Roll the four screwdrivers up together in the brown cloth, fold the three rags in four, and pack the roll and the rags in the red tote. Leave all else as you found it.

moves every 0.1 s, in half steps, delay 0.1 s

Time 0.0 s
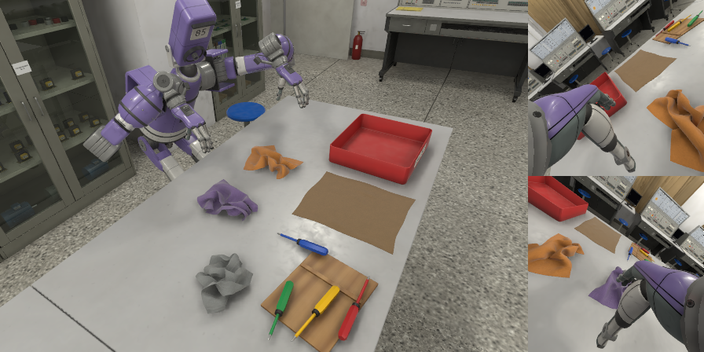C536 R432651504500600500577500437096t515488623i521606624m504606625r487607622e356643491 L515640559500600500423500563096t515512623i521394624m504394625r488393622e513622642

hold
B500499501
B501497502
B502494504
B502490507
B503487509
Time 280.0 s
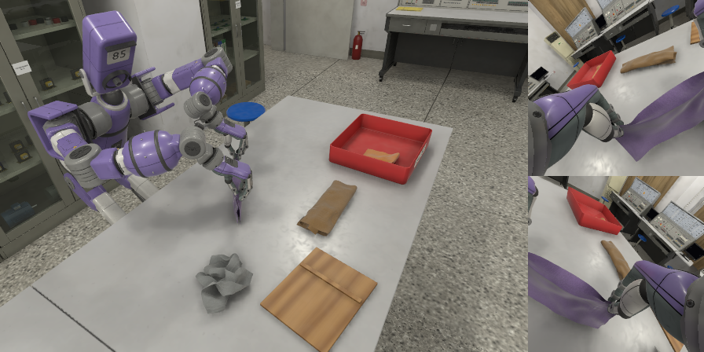C536 R473662446503600501599497513000t515535625i522548625m504547625r487547622e374627435 L466662498504600501401504487000t514463625i521450626m504451625r488453621e446604570

R532496504498482496500 L500494502500482498500e495492484
R518498501500490498500
L500500500502496500500
hold
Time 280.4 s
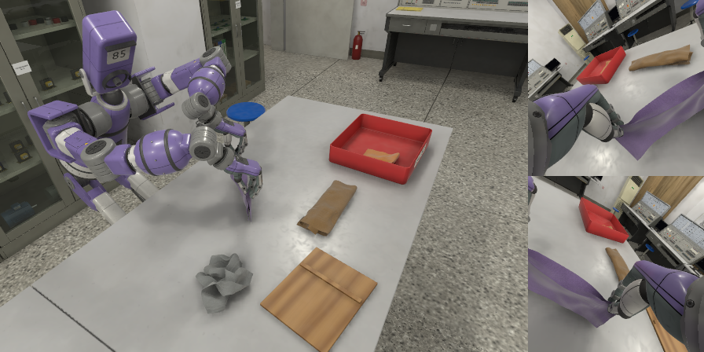C536 R479661447505600502597495524000t515535625i522548625m504547625r487547622e382628442 L466661499505600501403505477000t514463625i521450626m504451625r488453621e445603567

L500500500500500500500
hold
hold
hold
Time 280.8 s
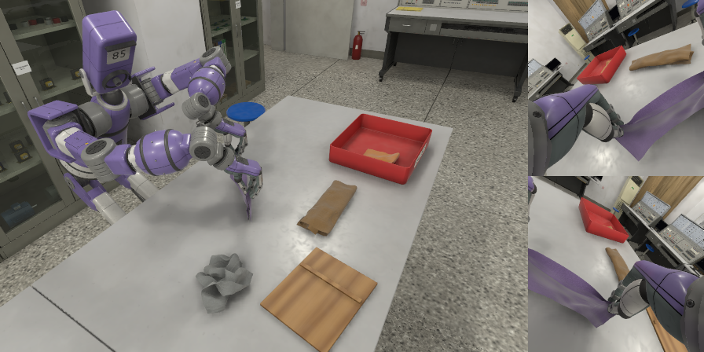C536 R479661447505600501597495524000t515535625i522548625m504547625r487547622e381628442 L466661499505600501403505476000t514463625i521450626m504451625r488453621e445603567

hold
hold
hold
hold
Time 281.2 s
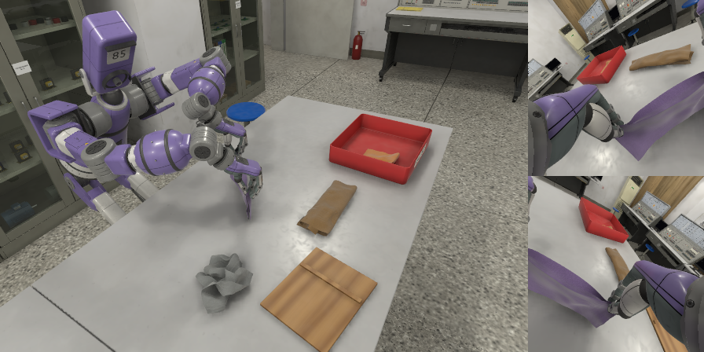C536 R479661447505600501597495524000t515535625i522548625m504547625r487547622e381628442 L466661499505600501403505477000t514463625i521450626m504451625r488453621e445603567

hold
hold
hold
hold
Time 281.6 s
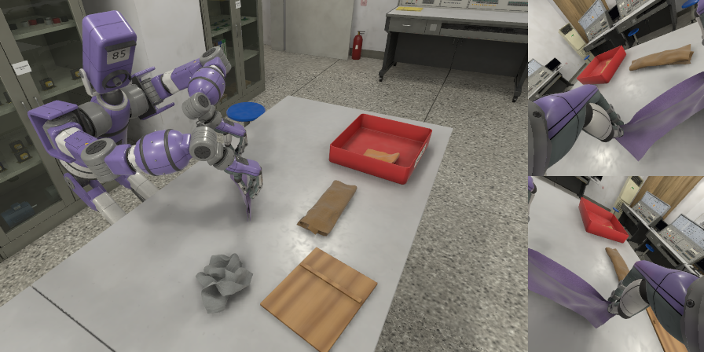C536 R479661447505600501597495524000t515535625i522548625m504547625r487547622e381628442 L467661499505600501403505477000t514463625i521450626m504451625r488453621e445603567

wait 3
R494508498 L494508498
R488518495500500498500 L488518497500500498500
R480524495500500496500 L480524495
R476522495500500496500 L476522495502500496500
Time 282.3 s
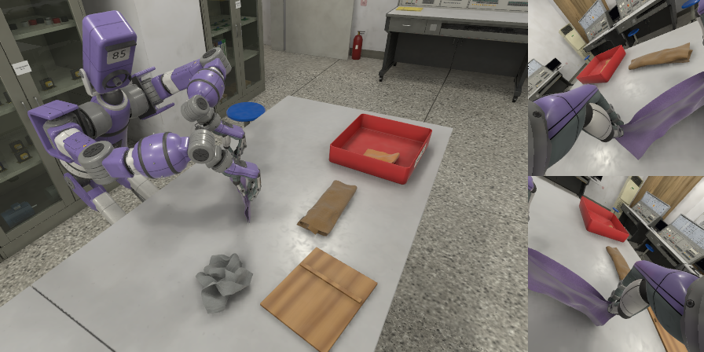C536 R477664446506600501597493524000t515535625i522548625m504547625r487547622e378630439 L464664498506600501403506477000t514463625i521450626m504451625r488453621e446604566

R470520495502500496500 L472520493502500496500
R468518492502500496500 L468520492500500496500
R466516490502500496500 L466518492500500496500
R466518492502500496500 L464516492502500496500e493496476
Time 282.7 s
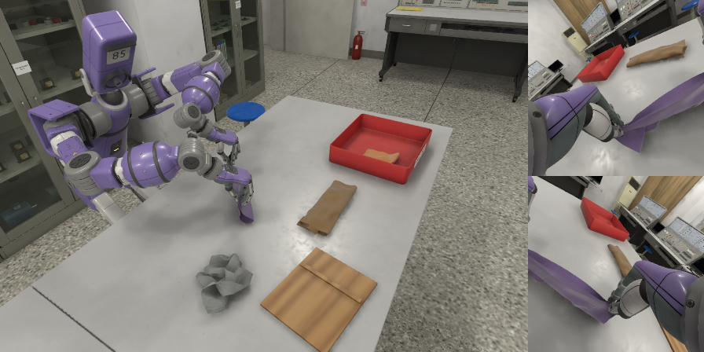C536 R472668445509600502597491523000t515535625i522548625m504547625r487547622e372632433 L459668497509600502403509477000t514463625i521450626m504451625r488453621e445605563

R466518492502500494500 L464516492502500496500
R466518492 L466518492502500494500
R466520490500500496500 L468520492
R468520492502500496500 L468520490500500496500
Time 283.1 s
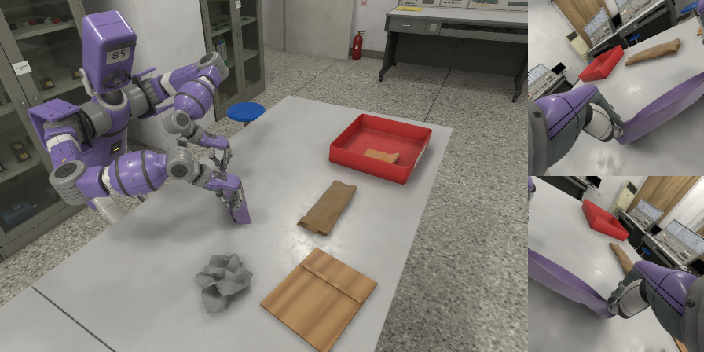C536 R464672443513599503596487523000t515535625i522548625m504547625r487547622e362636427 L451672495513599504404513477000t514463625i521450626m504451625r488453621e444605556

R468522492502500494500 L466522490500500496500
R468520492502498494500 L468522492502500494500
R468522492502498496500 L468522492502500494500
R468522492502500496500e459504484 L468520492500500494500
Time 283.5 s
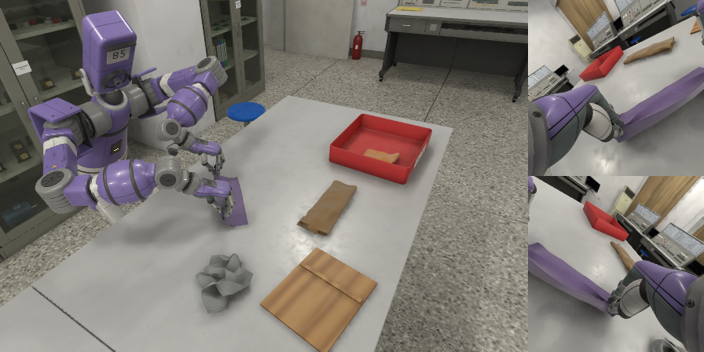C536 R458676442516599504596483523000t515535625i522548625m504547625r487547622e356639424 L446676494516599504404517477000t514463625i521450626m504451625r488453621e443607551

R470522493500500496500e461504486 L470520495500500496500
R474518493500500496500 L474518495502500496500
R476518495502500496500 L476518495502500496500
R476516495502500496500 L476518493500500496500
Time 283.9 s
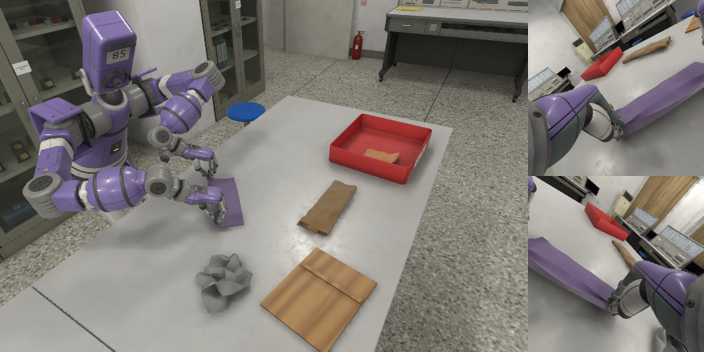C536 R453680441519598505595480523000t515535625i522548625m504547625r487547622e348641421 L440680493520598505405520477000t514463625i521450626m504451625r488453621e441609545

R476516495500500496500 L476518493500500496500
R476516493500500496500 L478516495e485502473
R478516495502500496500 L478514495502500496500e487504475
R480514495 L480512495e489510477
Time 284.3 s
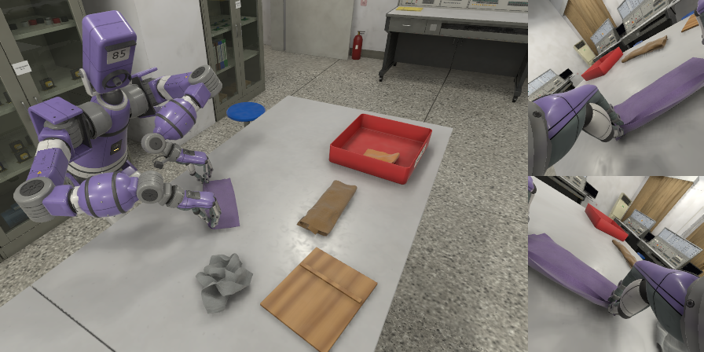C536 R447683439523597506595477523000t515535625i522548625m504547625r487547622e340643419 L435683491523597505405523477000t514463625i521450626m504451625r488453621e438611538

R490508498500500498500 L488508497e495508488
Lt504471488
R500502500
hold
hold
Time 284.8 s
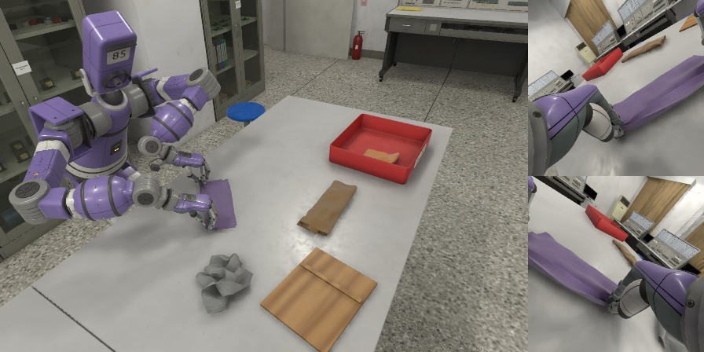C536 R446684439523597506594476523000t515535625i522548625m504547625r487547622e339644419 L433684491523597506405524478000t514463625i521450626m503451625r488453621e437612537

R498500500t503527489i498486494m500494497r500502500 L498502500t504474489i498516493m501505497r500498501
R494500500t501512495i499502500m499506500r499512502 L494502500t502489495i500502498m500494500r499491501
R492500498t500491499i500519501m500523501r499522502 L492502498t501510500i499482501m500478502r499475501
R490500496t501480499i501525501m500527500r500525501 L490500498t500522500i499477500m500473501r499474500
R490500498t501477501i501526498m501520500r501516499 L490500498t500525501i499479500m501481500r501482500
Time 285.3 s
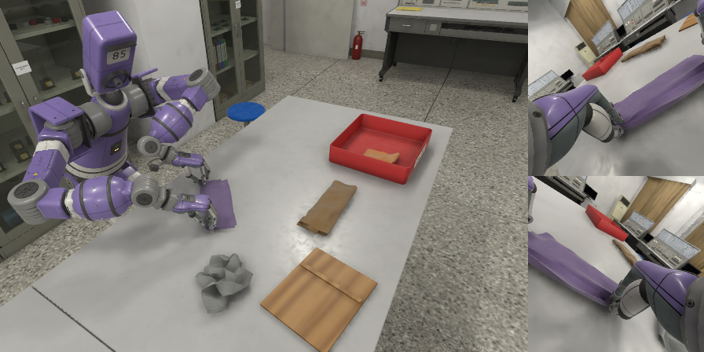C536 R445684439523597506594476523002t514537624i520554627m503555625r487558623e338644419 L432685491523597506405524478002t515462624i522446626m504443625r487443622e437612536

R490500498t500486500i500515498m500512499r501508498 L490500498t500514500i499486499m501490499r501490499
R492500500500500502500t500496500i500506499r500506499 L492500498m500496499
R492500498500500504500m500503500 L492498498498500502500
R492498498498500504500r500503500 L492498498498500504500i500499500
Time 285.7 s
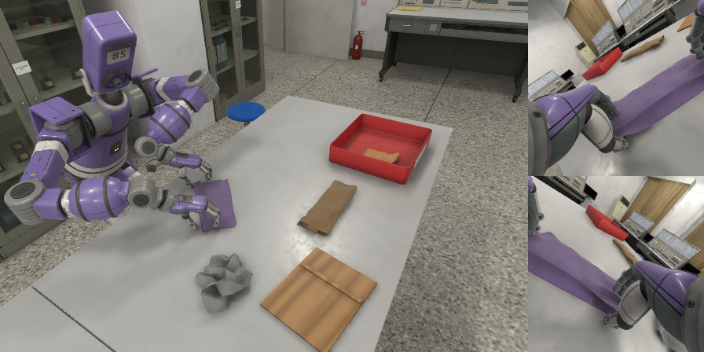C536 R443685438523597506594476523047t515516624i521578625m504577625r487575622e336644418 L430685490523597506405524478046t515484625i521423625m504423625r487423622e436613535

R490500498498500504500 L492500498500500506500
R490500498500500504500 L490500498e494492496
R490500498 L490500498e488484491
R490500498 L490500498e487484489
